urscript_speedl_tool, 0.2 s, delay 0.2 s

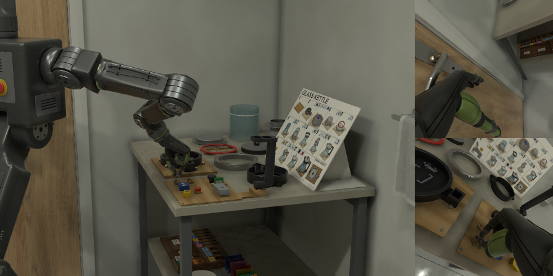R -98 584 1893, -1 100 0, 96 1 27, 0, tips 15 38 123, 16 56 125, 7 44 63, -10 42 57, -22 41 52. L -653 508 2270, -3 100 0, -63 -2 -77, 96, tips 15 12 123, 21 -106 124, 4 -106 125, -13 -107 122, -28 -104 102. Base. Camera 623, 0 24 97, 100 0 0

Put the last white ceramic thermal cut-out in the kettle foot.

speedl(in_tool([0.194, 0.097, -0.069, 0.00, 0.00, 0.00]), a=5) # right
rq_move(255) # right
set_thumb([0.001, 0.006, -0.003]) # right
set_index([0.000, 0.000, 0.000]) # right
set_middle([0.000, 0.000, 0.005]) # right
set_ring([-0.003, 0.002, 0.006]) # right
set_little([0.003, -0.002, 0.007]) # right
speedl(in_tool([0.000, 0.000, 0.000, 0.00, 0.00, 0.00]), a=5) # left
rq_move(0) # left
set_thumb([0.000, 0.000, 0.000]) # left
set_index([0.000, 0.000, 0.000]) # left
set_middle([0.000, 0.000, 0.000]) # left
set_ring([0.000, 0.000, 0.000]) # left
set_little([0.000, 0.000, 0.000]) # left
set_base([0.000, 0.000, 0.00])
